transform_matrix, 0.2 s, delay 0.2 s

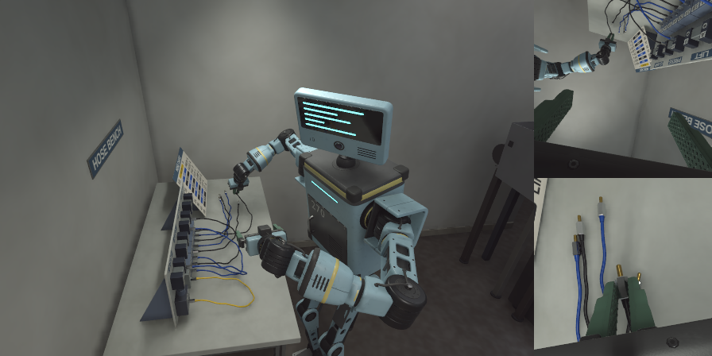R 212 -699 91, 1 -47 -88, -100 0 -1, 13. L 437 106 451, -15 -93 -33, 99 -16 0, 110. Base. Camera 761 833 1085, -39 -78 -49, -90 44 1
right matrix: -0.009 -1.000 0.006 0.212 -0.883 0.005 -0.468 -0.699 0.468 -0.010 -0.883 0.091; gripper: 0.013
left matrix: 0.053 0.988 -0.146 0.437 0.323 -0.155 -0.934 0.106 -0.945 0.002 -0.327 0.451; gripper: 0.110
base: 0.000 0.000 0.000

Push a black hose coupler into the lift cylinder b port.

right matrix: 0.188 -0.977 0.101 0.266 -0.878 -0.213 -0.429 -0.605 0.441 -0.008 -0.898 0.137; gripper: 0.000
left matrix: 0.053 0.988 -0.145 0.436 0.325 -0.154 -0.933 0.106 -0.944 0.002 -0.329 0.451
